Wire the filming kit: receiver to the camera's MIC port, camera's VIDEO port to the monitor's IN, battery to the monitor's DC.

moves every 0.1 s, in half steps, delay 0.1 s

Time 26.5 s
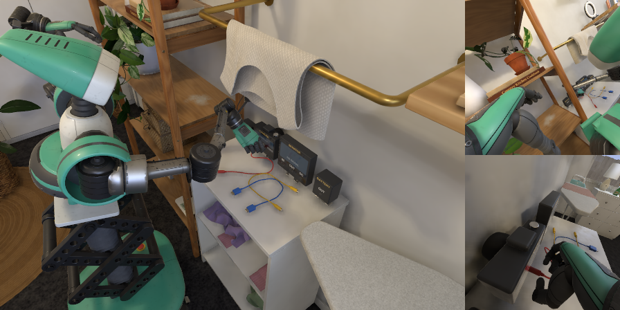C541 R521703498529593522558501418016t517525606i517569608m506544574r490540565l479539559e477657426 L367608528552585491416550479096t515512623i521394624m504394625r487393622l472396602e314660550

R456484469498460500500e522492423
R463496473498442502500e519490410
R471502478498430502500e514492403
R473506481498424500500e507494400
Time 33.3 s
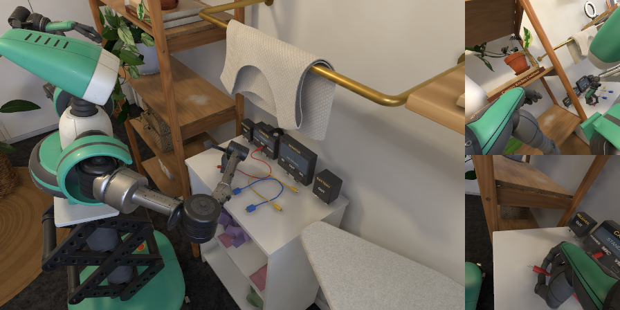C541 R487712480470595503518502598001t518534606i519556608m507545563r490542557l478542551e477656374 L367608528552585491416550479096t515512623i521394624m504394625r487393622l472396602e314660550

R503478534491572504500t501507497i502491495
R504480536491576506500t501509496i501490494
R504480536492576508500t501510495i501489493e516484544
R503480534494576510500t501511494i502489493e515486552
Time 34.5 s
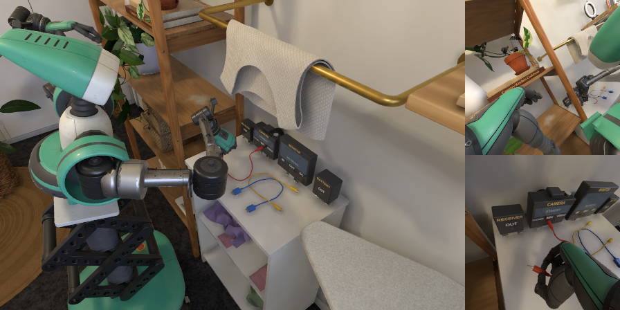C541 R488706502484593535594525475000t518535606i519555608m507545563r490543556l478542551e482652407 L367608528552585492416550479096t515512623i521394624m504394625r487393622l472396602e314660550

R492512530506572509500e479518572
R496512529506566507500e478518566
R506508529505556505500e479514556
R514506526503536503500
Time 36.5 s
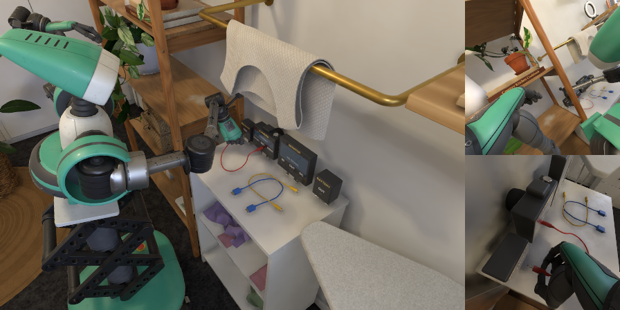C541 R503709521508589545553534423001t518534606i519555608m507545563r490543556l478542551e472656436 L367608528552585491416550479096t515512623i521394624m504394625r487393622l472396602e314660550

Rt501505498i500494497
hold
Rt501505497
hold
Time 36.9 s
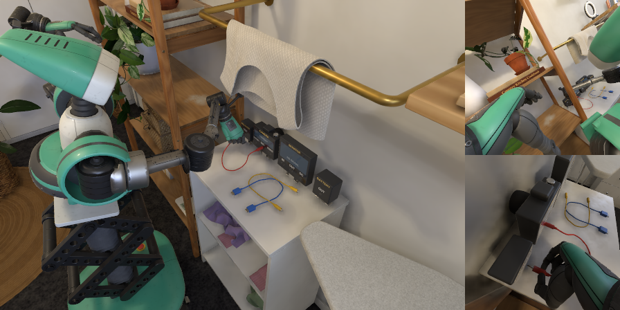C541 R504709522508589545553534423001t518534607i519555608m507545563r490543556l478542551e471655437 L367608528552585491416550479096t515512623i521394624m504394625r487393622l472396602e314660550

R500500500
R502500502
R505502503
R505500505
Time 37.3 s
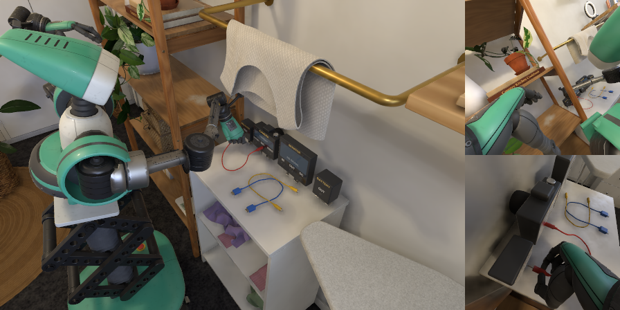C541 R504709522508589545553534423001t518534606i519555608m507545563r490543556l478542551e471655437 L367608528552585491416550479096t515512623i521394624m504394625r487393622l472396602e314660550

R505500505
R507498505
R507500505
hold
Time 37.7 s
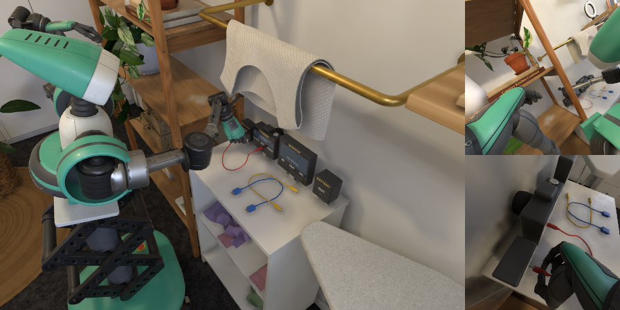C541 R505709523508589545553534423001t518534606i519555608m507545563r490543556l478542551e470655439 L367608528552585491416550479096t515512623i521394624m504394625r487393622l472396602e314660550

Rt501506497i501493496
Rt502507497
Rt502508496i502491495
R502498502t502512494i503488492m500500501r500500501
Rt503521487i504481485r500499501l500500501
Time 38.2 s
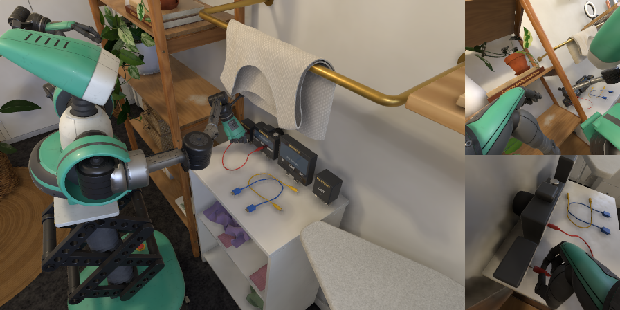C541 R506709523508589545553534423001t518534606i519555608m507545563r490543556l478542551e470655439 L367608528552585491416550479096t515512623i521394624m504394625r487393622l472396602e314660550

R503498503t505529479i507474477
R503498505
R506498507i507473476r500501499
R508498507t505528479m500500499l500500499
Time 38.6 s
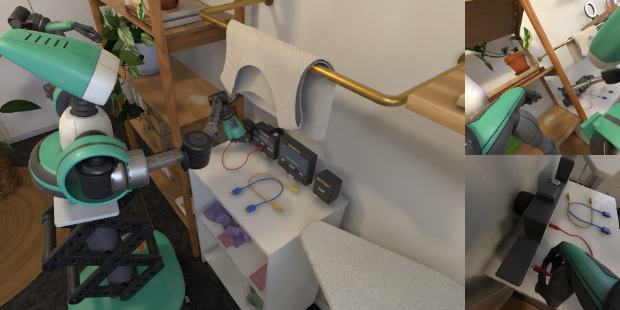C541 R506709524508589545554534423000t518536606i519555608m507545563r490542557l478542552e470655440 L367608528552585491416550479096t515512623i521394624m504394625r487393622l472396602e314660550

R510498508
R515498511
R517498513
R515500513
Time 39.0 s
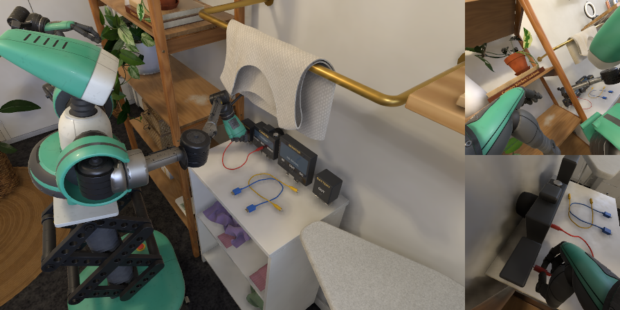C541 R507709525508589545553534423000t517537606i519556608m507545563r490543556l478542551e468655442 L367608528553585492416550479096t515512623i521394624m504394625r487393622l472396602e314660550

R515500513
R516500515
R516500517
R516500515
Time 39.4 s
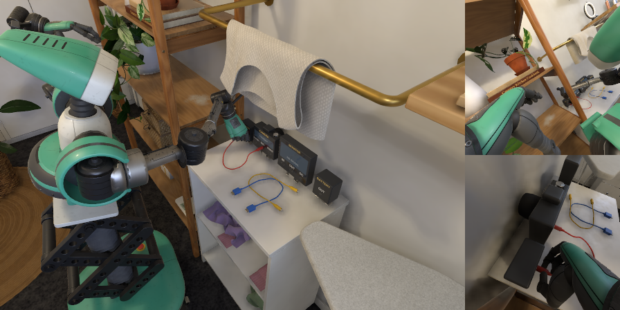C541 R508708526508589545553534422000t515538605i518557608m507545563r490543556l478542551e467654444 L367608527553585492416550479096t515512623i521394624m504394625r487393622l472396602e314660550

hold
hold
R510500506
R505500503
R500500498e508494492
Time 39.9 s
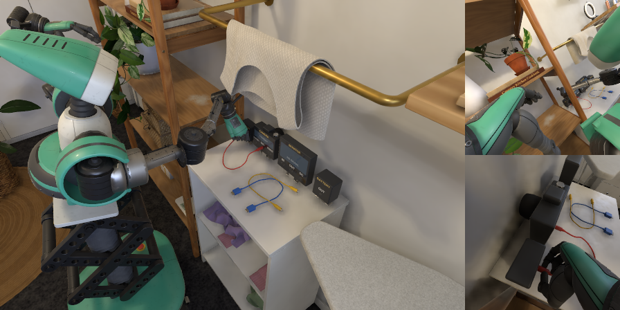C541 R508708526508589545553534422000t514539605i518558608m507545563r490543556l478542551e467654444 L367608527553585492416550479096t515512623i521394624m504394625r487393622l472396602e314660550

R495498497
R495498497
hold
Rt505523483i506473480
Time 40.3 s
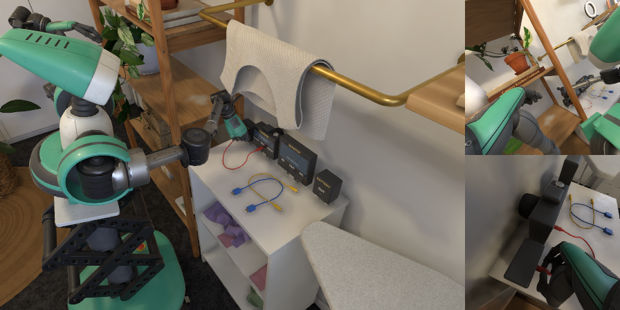C541 R508708526508589545553534423000t516538605i518558608m507545563r490543556l478542551e468654442 L368608528552585491416550479096t515512623i521394624m504394625r487393622l472396602e314660550

Rt505521485i506474482
R498498500t504518488i505479486
R500498502t501507496i501492496
R503500503t500500499i500501500
R503500503t500499500i500502500
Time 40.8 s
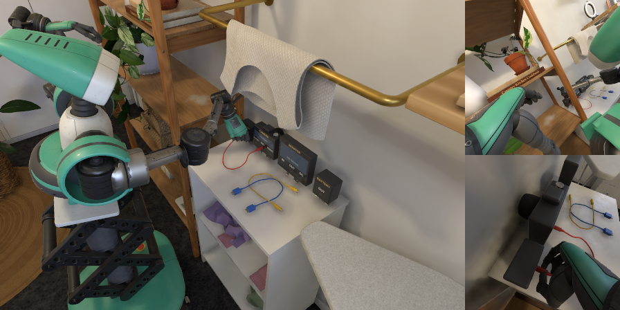C541 R508708525508589545553534423000t515537606i518557609m507545563r490543556l478542551e468654442 L367608528552585491416550479096t515512623i521394624m504394625r487393622l472396602e314660550

Rt501499500i500502499
Rt501498500i500502499
Rt501494500i500505499m500500502r500499501l500499501
Rt501493501i499505499m500499506r500499502
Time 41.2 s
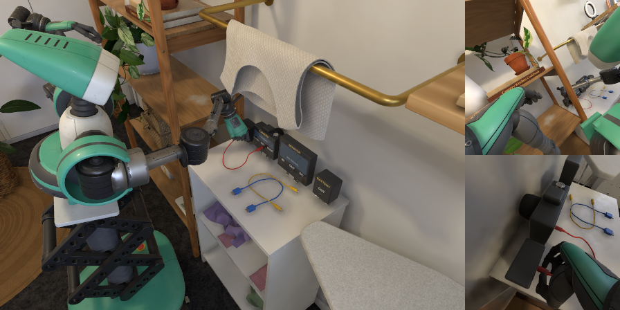C541 R508708526508589545553534423003t516535605i518561608m507545563r490543556l478542551e468653443 L367608528552585491416550479096t515512623i521394624m504394625r487393622l472396602e314660550

Rt501496501i499503500m500498507r500498506l501498505
Rm500499507r500499504l501499504
Ri500499500m500500506r500498507l500500505 Li499500500m500507500r500502500
Rl501499504 Li497500500m500533494r500520501l501508504
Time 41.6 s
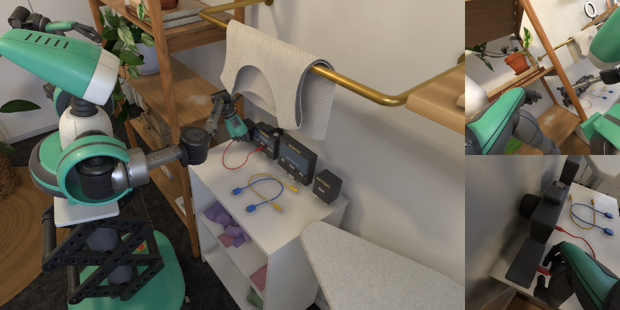C541 R508708526508589545553534423009t517530606i517565608m507543571r490541561l478540555e468654443 L367608528552585491416550479096t515512623i521394624m504394625r487393622l472396602e314660550

Rr500499504l501499504 Li495500500m501556473r501552487l503537506
Li495500500m502552457r502563457l507561486
Rl500500501 Lm502529460r502543447l506555457
Rm500500501 Lr502515460l505527453
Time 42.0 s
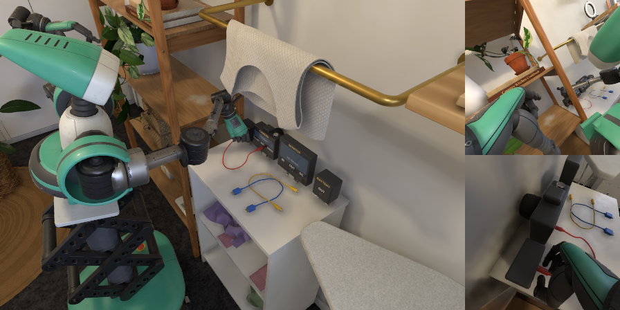C541 R508708526508589545553534423009t517530606i518564608m507543573r490540565l479539559e468654443 L367608528552585491416550479075t515512623i517395624m505448601r488445608l474434608e314660550

Lm501502491r501501486
Lm500500494r500500498l500499491
Lm500500496r500500498
Lr500500498l500500498
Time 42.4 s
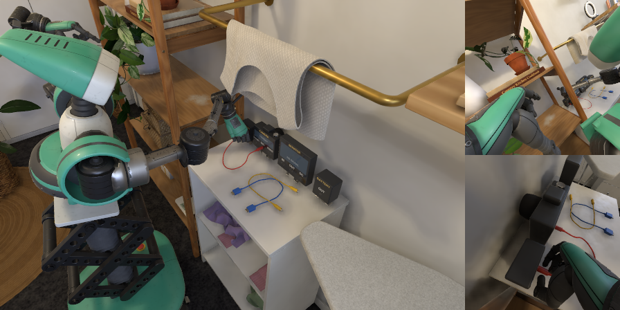C541 R508708526508589545553534423008t517530606i518564608m507543574r490540566l479539559e468654443 L367608528552585491416550479072t515512623i515395624m506456576r490460570l479461561e314660550

Rt500498500i500502500 Lt500498501i500506502r500500497l500500499
R500498498t500495500i499504500 Lt500493502i500513502
R500494498 Lt500488501i500516498
R495484495 Lt500487501i500512496
R490474490i500501500 Lt500490500i500509489
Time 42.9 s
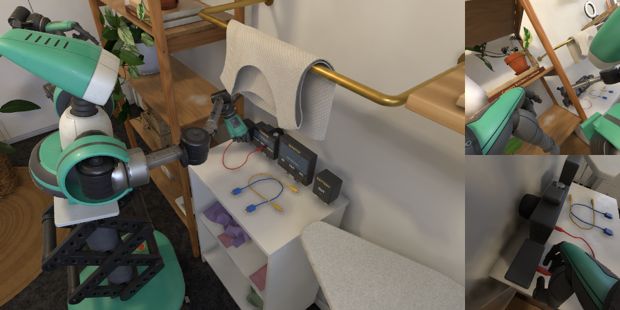C541 R508708526508589545553534423014t517526606i517567608m507543574r490540566l479539559e468653442 L367608528552585491416550479060t515507624i515408626m506456575r490460567l479461560e314660550

R481462478 Li501511484
R471454463500496500500 Lt500499497i501511487
R469452441496484499500 Lt500495493i501510493
R468454421492468500500e545480408 Lt501490486i501509499
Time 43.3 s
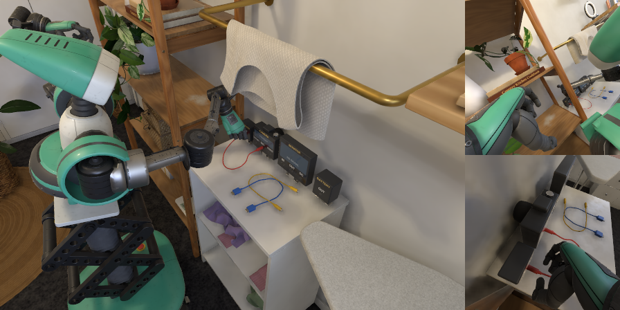C541 R504700521508589545554534423015t517525606i517568608m507543574r490540566l479539559e473652436 L367608528552585491416550479042t515496624i516423609m506456575r490460567l479461560e314660550

R470456402487452499500 Lt501489484i501505500
R474460391485438495500 Lt501490488i501504500
R479462386484432493500 Lt500491494
R484462383484436493500e511474364 Lt501491498i500501500
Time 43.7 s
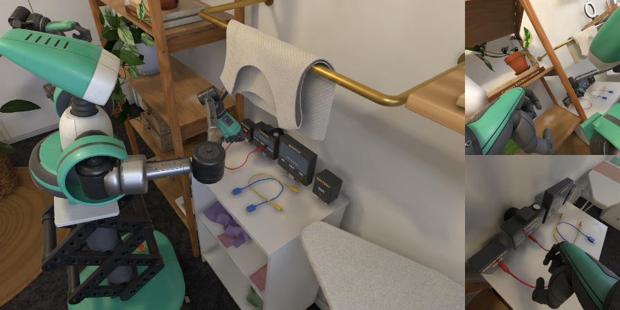C541 R497691501496592539577527443015t517525606i517568608m507543574r490540566l479539559e482648413 L367608528552585491416550479025t516484608i517430608m506456575r490460567l479461560e314660550

R495466382486444493500e497474364 Lt500496499i501506498m500500499r500500499l500500499
R507468382490454492500e482482363 Lt500504500i499500500m500500499l501500500
R515468380492460492500e468486362 Lt500499500m499500500
R517468380492464492500 Lt500494498i500503498m500500499l500500499
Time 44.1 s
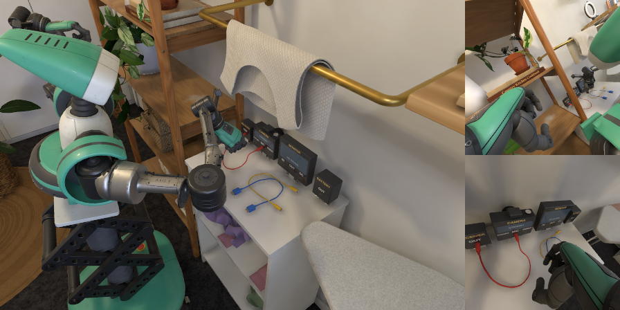C541 R496684475489596527596518477015t517525606i517568608m507543574r490540566l479539559e481643383 L367608528552585491416550479017t517478606i518435607m506456574r490460566l479461559e314660550

R517468382492466492500 Lt500499500i500499500m500500501l499500500
R517468382494466493500 Lt501498500l500500501
R517470382496464493500 Lm500500501l500500501
R517470380496466491500
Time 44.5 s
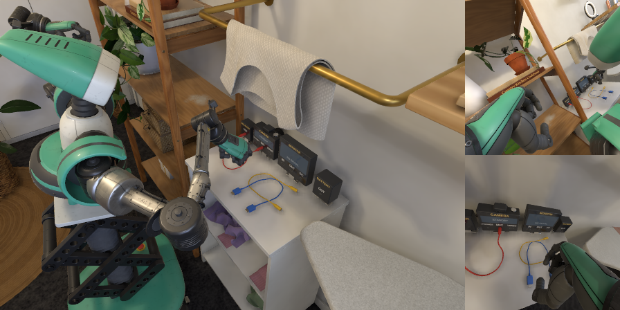C541 R499677449489597520599511503016t517525606i517568608m507543574r490540566l479539559e469642355 L367608528552585491416550479016t517476606i517433607m506456574r490460566l478461559e314660550

R517470380495466489500
R517470384496466491500
R516472394496470491500
R513476409498474492500
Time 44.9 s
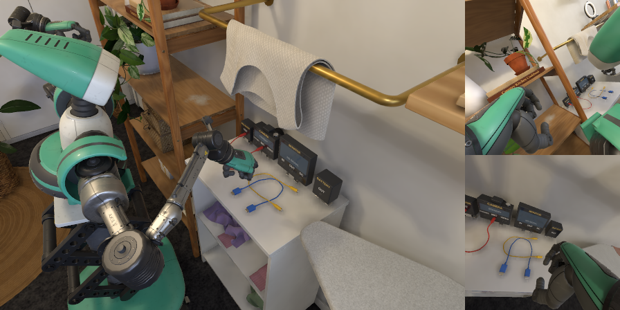C541 R503671424492599515596504528016t517525606i517568608m507543574r490540566l479539559e445641335 L367608528552585491416550479015t518474606i517432608m506456574r490460566l478461560e314660550

R509484439499482494500
R507492466500490498500
R503496487
hold
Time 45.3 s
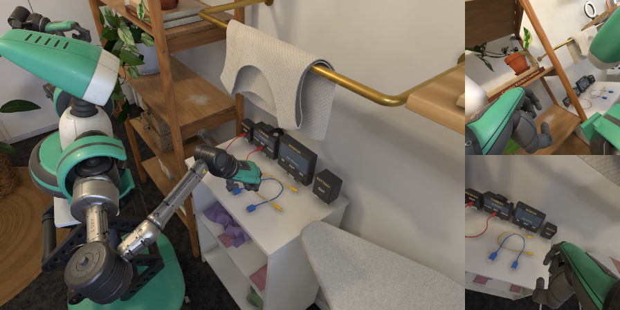C541 R505667410494599513591500541016t517525606i517568608m507543574r490540566l479539559e433640330 L367608528552585491416550479015t518474606i517432608m506456574r490460566l478461560e314660550

R500500500
hold
hold
B500498501
B500494502
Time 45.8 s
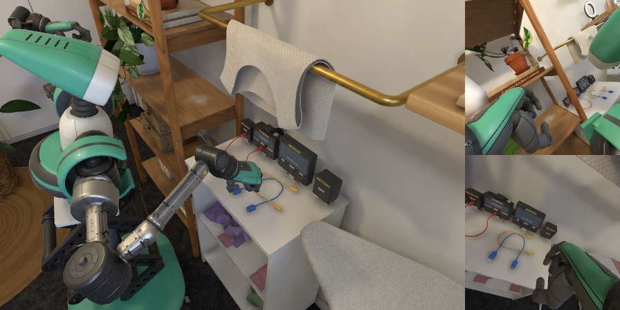C541 R505667409494599513591500541016t517525606i517568608m507543574r490540566l479539559e433640330 L367608528552585491416550479015t518474606i517432608m506456574r490460566l478461560e314660550

B499489504
B499483507
B499478509
B499474510
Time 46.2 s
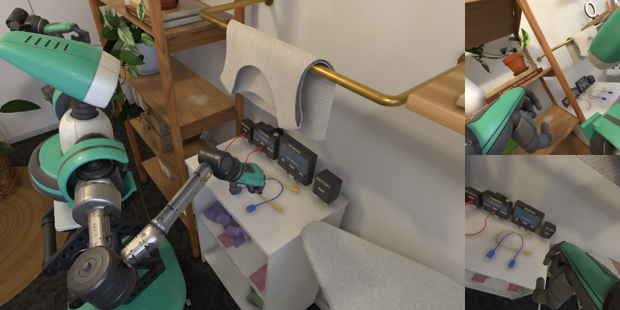C541 R508667406494599513590500543016t517525606i517568608m507543574r490540566l479539559e436640326 L368608523553585492416550477015t518474606i517432608m506456574r490460566l478461560e314660545

B499469512
B499465514
B498461515
B498457517
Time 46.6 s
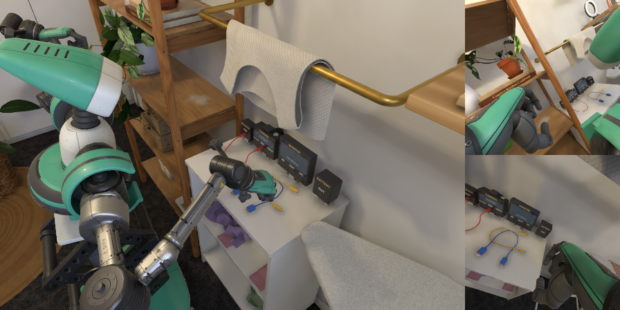C541 R514667399493599513589500546016t517525606i517568608m507543574r490540566l479539559e445640317 L370608510553585494417550474015t518474606i517432608m506456574r490460566l478461560e315660531

B498453518
B499451519
B498448520
B498445522
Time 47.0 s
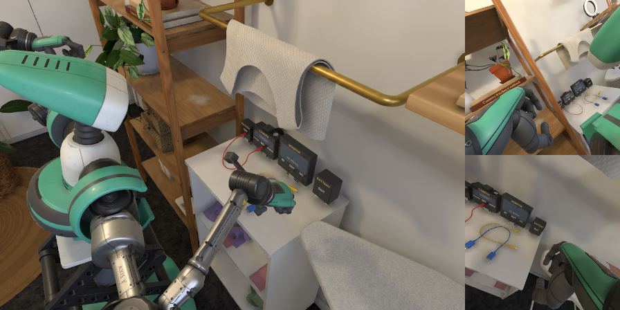C541 R525667387492599512586500551016t517525606i517568608m507543574r490540566l479539559e459640302 L375608491553585497419550470015t518474606i517432608m506456574r490460566l478461560e318660510

B498443523
B499442523
B498441523
B498440523
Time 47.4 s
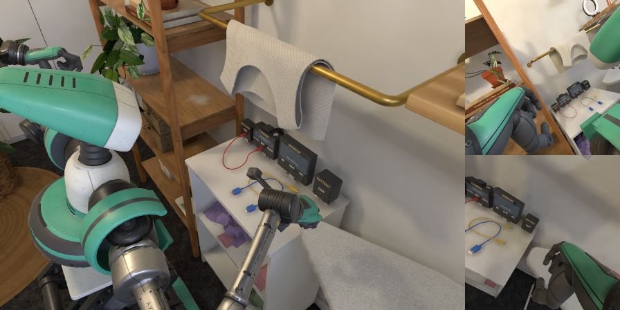C541 R538667375492599512582500557016t517525606i517568608m507543574r490540566l479539559e479640286 L381608468553585501421550464015t518474606i517432608m506456574r490460566l478461560e324660483

B498440524
B498441524
B498441523
B498442522
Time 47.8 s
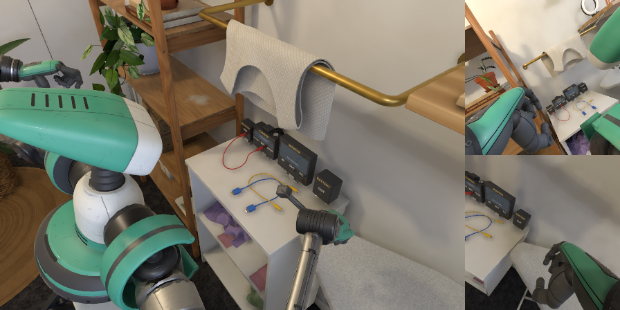C541 R553667363491599511578500563016t517525606i517568608m507543574r490540566l479539559e500640270 L390608444553585505424550459015t518474606i517432608m506456574r490460566l478461560e331660456

B499444522
B499446521
B498449520
B498452519
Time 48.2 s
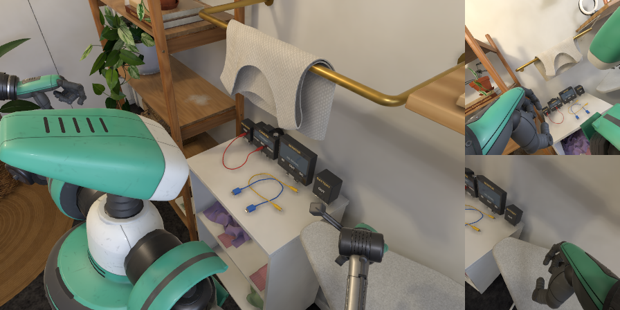C541 R567667353490599510574500568016t517525606i517568608m507543574r490540566l479539559e521640257 L400608423552585508427550454015t518474606i517432608m506456574r490460566l478461560e340660431

B498455518
B498458517
B498462515
B499466513
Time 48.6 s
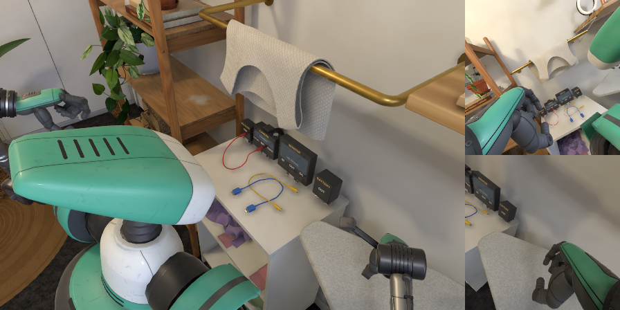C541 R579667346489599510570500571016t517525606i517568608m507543574r490540566l479539559e538640247 L408608407552585511429550450015t518474606i517432608m506456574r490460566l478461560e349660411

B499470511
B499475510
B499480508
B499485506
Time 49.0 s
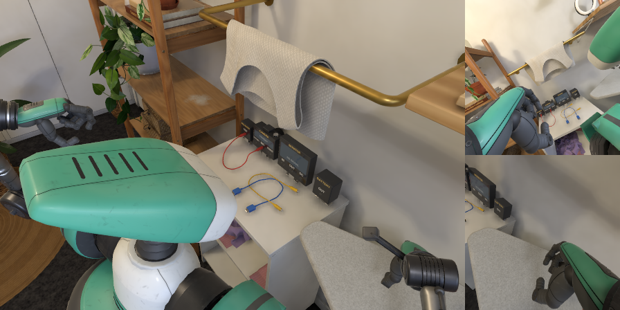C541 R587667341489599510568500574016t517525606i517568608m507543574r490540566l479539559e551640241 L414608397551585513431550448015t518474606i517432608m506456574r490460566l478461560e355660398

B500490504
hold
hold
hold
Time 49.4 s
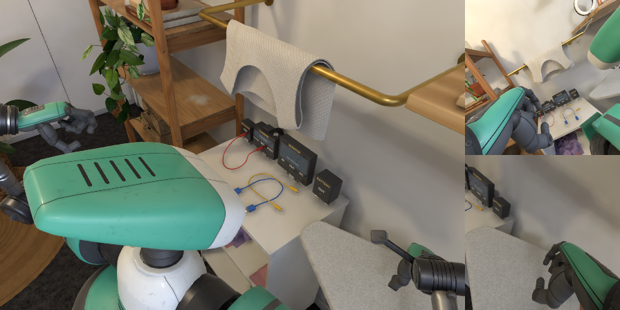C541 R590667340489599510567500574016t517525606i517568608m507543574r490540566l479539559e555640239 L416608394551585513431550447015t518474606i517432608m506456574r490460566l478461560e357660393

hold
hold
hold
hold
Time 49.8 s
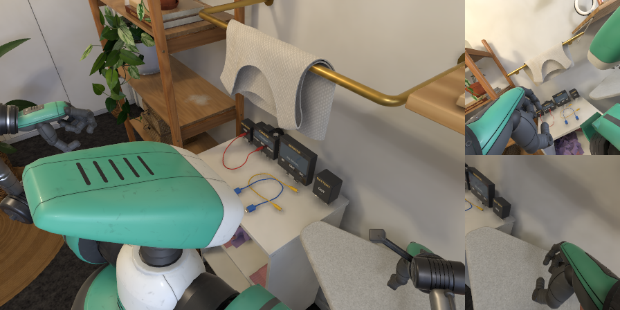C541 R589667340489599509567500574016t517525606i517568608m507543574r490540566l479539559e555640239 L415608394551585513431550447015t518474606i517432608m506456574r490460566l478461560e357660393

hold
L507502503498500502500
L519504504497500505500
L551508507492500510500
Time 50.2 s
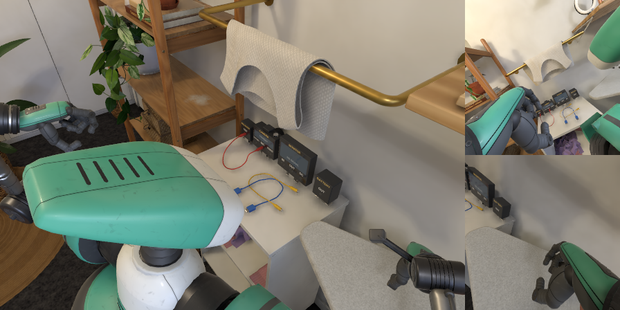C541 R589667341489599509567500574016t517525606i517568608m507543574r490540566l479539559e555640239 L416608395551585513431549447015t518474606i517432608m506456574r490460566l478461560e357660393

L581514513485500518500
L605518520482498522500
L618522523481498525500
L624524522479498527500
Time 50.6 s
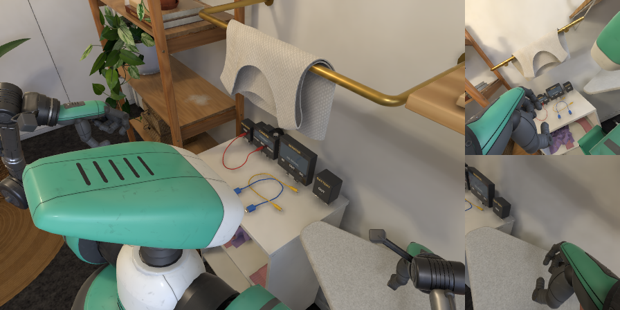C541 R589667340489599509567500574016t517525606i517568608m507543574r490540566l479539559e555640239 L434612398538592503426533442015t518474606i517432608m506456574r490460566l478461560e358651399

L626524522479498527500
L624526524481498525500e608430607
L621532527482498520500e609452587
L611548529487496515500e585478559
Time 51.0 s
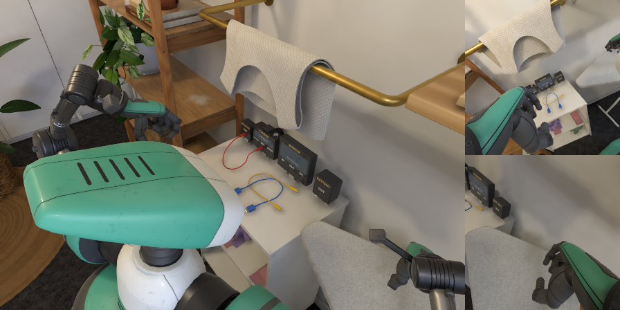C541 R589667341489599509567500574016t517525606i517568608m507543574r490540566l479539559e555640239 L460618402519598488422508438015t518474606i517432608m506456574r490460566l478461560e375633421

L601566531492496508500e559498536
L594578535496494501500e536512523
L588586538498494498500e527520519
L587592540499494496500e528526516
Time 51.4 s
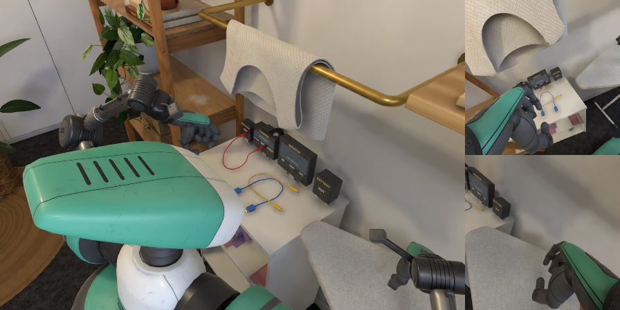C541 R589667341489599509567500574016t517525606i517568608m507543574r490540566l479539559e555640239 L480631408513598483423499436015t518474606i517432608m506456574r490460566l478461560e390631431

L589592540499492496500e535524519
L587592540499492496500
L584592539499494496500
L580600538499496494500
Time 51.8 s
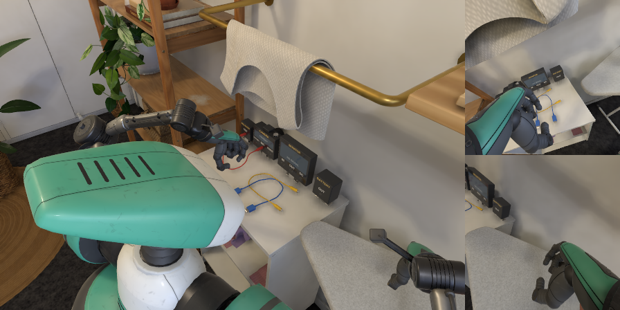C541 R589667341489599509567500574016t517525606i517568608m507543574r490540566l479539559e555640239 L501654417515597481426499433015t518474606i517432608m506456574r490460566l478461560e398636436

L576604537496496493500
L571608534494498491500
L566610531492500490500
L564612529492500490500e525544503
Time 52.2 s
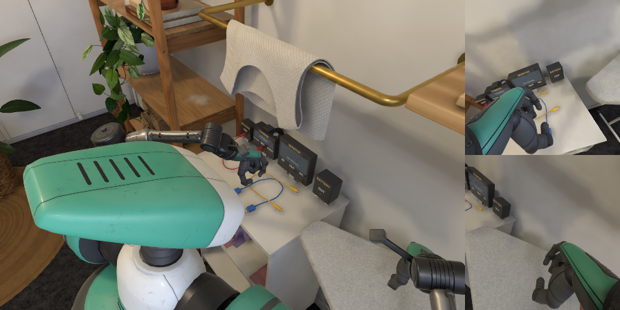C541 R589667341489599509567500574016t517525606i517568608m507543574r490540566l479539559e555640239 L517677423519595477426499432015t518474606i517432608m506456574r490460566l478461560e407645439

L562614529492500490500e529542502
L560610530494500489500e533544499
L553602527494500491500
L538582522
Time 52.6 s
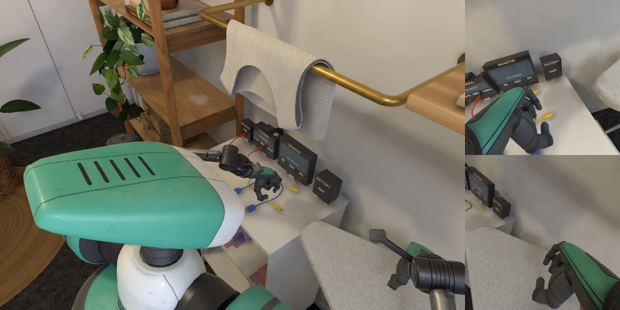C541 R589667341489599509567500574016t517525606i517568608m507543574r490540566l479539559e555641239 L530701428525592470425499433015t518474606i517432608m506456574r490460566l478461560e414655439

L524564517499498496500
L513538512
L506518507
hold
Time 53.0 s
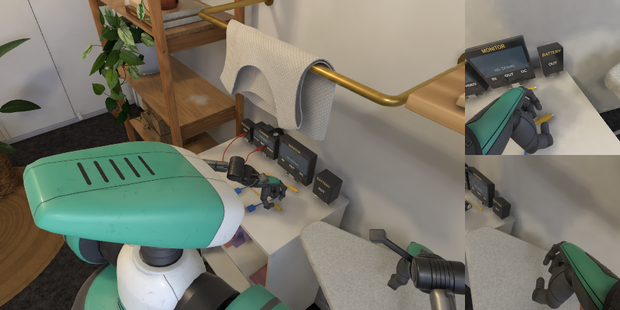C541 R589667341489599509567500574016t517525606i517568608m507543574r490540566l479539559e555640239 L535713431527591469426499433015t518474606i517432608m506456574r490460566l478461560e418662438

hold
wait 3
L500502502t500499500
L503504503t500493498i501506498m500500499r500500499l501500499
L503506503500502500500t500498500i500502500m500500499r500500501l501500500
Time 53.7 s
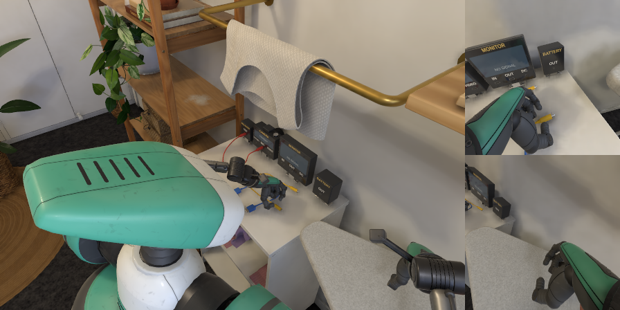C541 R589667341489599509567500574016t517525606i517568608m507543574r490540566l479539559e555640239 L535713431527591470426500433015t518474606i517432608m506456574r490460566l478461560e419662438

L501508504t500495498i501505498r500499500l500500499
L500510502t501488495i502512495m500500497r500499498l500500498
L500510500t500501500i500501500m500500501r500499500l500500501
L500508500t501495499i501506499m500500499r500500499l500500499
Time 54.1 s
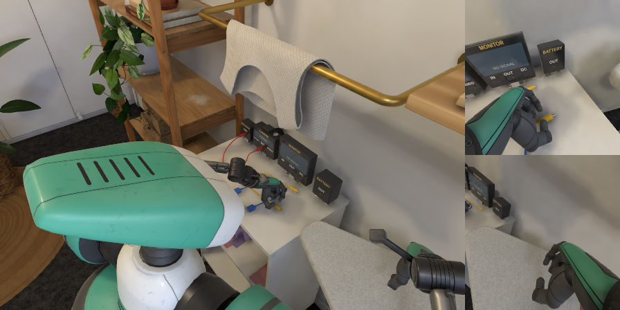C541 R589667341489599509567500574016t517525606i517568608m507543574r490540566l479539559e555640239 L536715432527591469425500434005t518467604i518438605m506457573r490459565l479461559e419663438

L500510500t500507504i499493504m500500502r500500502l500500501
L500510500r500501501
L500510498t499505502
L500510498
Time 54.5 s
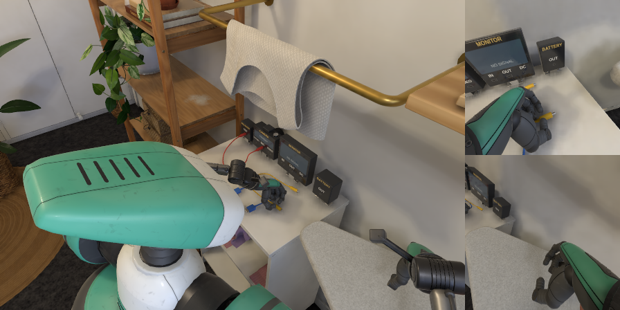C541 R589667341489599509567500574016t517525606i517568608m507543574r490540566l479539559e555640239 L536717432527591469425500434006t518468606i518437607m506457573r490460566l478461559e419664437

L500510500
L500508502
L500508500
L500510500
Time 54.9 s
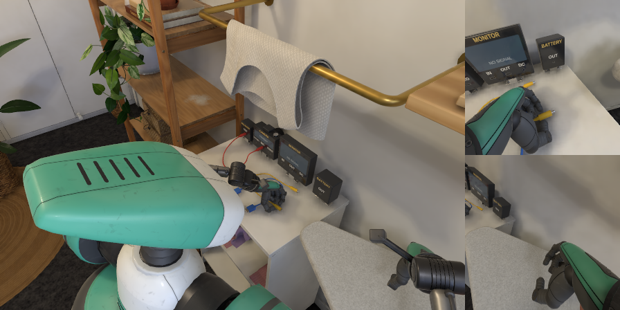C541 R589667341489599509567500574016t517525606i517568608m507543574r490540566l479539559e555640239 L536720432527591469425500434009t517470606i518435608m506457574r490460566l478461559e419665437

L500500500
hold
hold
hold
